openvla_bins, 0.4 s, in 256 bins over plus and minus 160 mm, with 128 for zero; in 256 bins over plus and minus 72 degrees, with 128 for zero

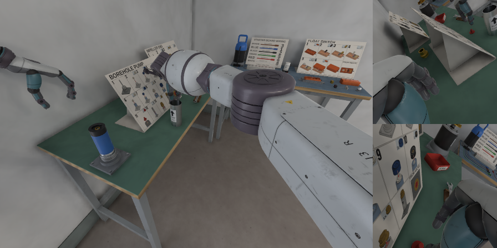R -58 -137 872, 1 79 62, 46 -55 69, 17, tips 21 31 153, 23 84 154, 9 54 93. L -499 -98 606, -1 81 59, -48 52 -71, 70, tips 21 -13 153, 33 -103 155, 9 -103 155. Base. Camera 494, 0 -80 -60

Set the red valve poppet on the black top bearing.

128 141 138 128 128 128 36 128 128 128 128 128 128 128 128 128 128 128 128 128 128 128 148 128 128 128 128 128 128 128 128 128 128 128 128
